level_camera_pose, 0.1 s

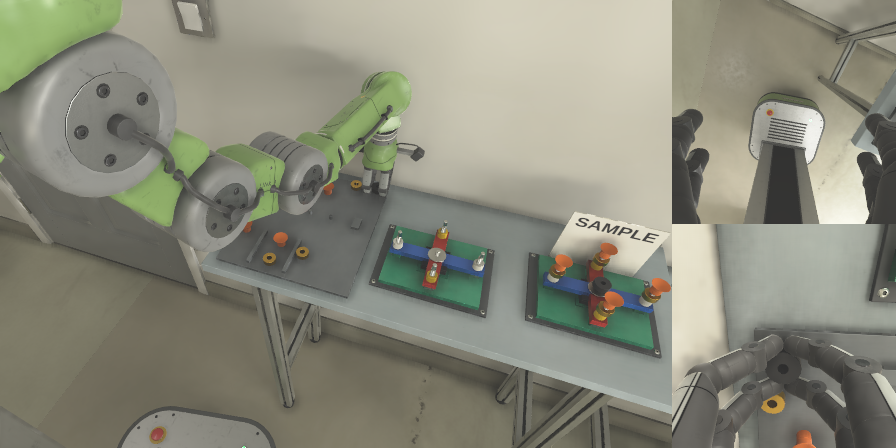R 98 682 736, 2 100 6, -28 7 -96, 0, tips 19 -8 145, 18 8 145, -18 7 144, -18 -8 145. L -432 553 646, 0 100 0, 100 0 2, 126, tips 18 74 147, 18 -74 147, -18 -74 147, -18 74 147. Base. Camera 721, 0 74 67, 100 0 0
R525671434502600506472507404000t500500500i500500500m500500500r500500500 L392638412500600500600500502126t500500500i500500500m500500500r500500500 B500500500

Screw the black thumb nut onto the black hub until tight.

R529668426500600506492506401000t499507497i500487494m500489495r500512494 L392638411
